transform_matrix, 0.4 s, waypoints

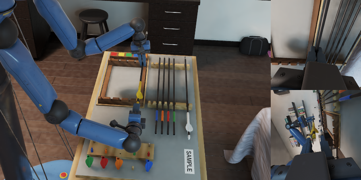R 539 -50 173, 0 100 -6, 0 -6 -100, 26. L 541 325 171, 14 0 -99, 99 0 14, 8. Base. Camera 626 -1285 1229, -6 79 -61, 100 9 1
right matrix: 1.000 0.004 0.001 0.539 -0.001 -0.055 0.998 -0.050 0.004 -0.998 -0.055 0.173; gripper: 0.026
left matrix: -0.005 0.990 0.144 0.541 1.000 0.004 0.001 0.325 0.000 0.144 -0.990 0.171; gripper: 0.008
base: 0.000 0.000 0.000

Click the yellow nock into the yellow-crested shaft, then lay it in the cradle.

right matrix: 1.000 0.004 -0.001 0.487 0.003 -0.462 0.887 -0.074 0.003 -0.887 -0.462 0.145
left matrix: -0.005 0.990 0.144 0.434 1.000 0.004 0.001 0.282 0.001 0.144 -0.990 0.115; gripper: 0.000
